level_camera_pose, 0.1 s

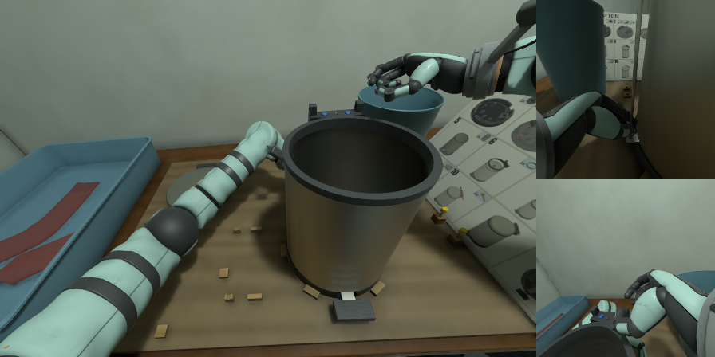R 155 123 347, -92 39 2, -2 -9 100, 10, tips 14 23 91, 15 56 92, 5 37 62. L 101 375 352, 21 69 -69, -95 0 -30, 0, tips 13 -35 105, 20 -45 106, 5 -46 105. Base. Camera 1233, -5 65 76, 100 8 0
R539531337408539502498491600010t500500500i500500500m500500500 L525594338521569431405500470000t500500500i500500500m500500500 B500500500

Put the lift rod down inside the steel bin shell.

Rm500500499 L525594338521569431405500470002t500502500i500499500m500497500
